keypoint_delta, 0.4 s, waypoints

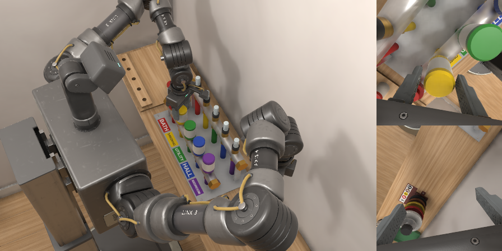R 207 1035 564, 0 100 0, 34 0 94, 110. L -37 1265 979, 0 100 0, -57 0 -82, 53. Base. Camera 1422, -1 81 59, 100 1 0

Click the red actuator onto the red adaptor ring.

R500500500 L498459507 B500500500
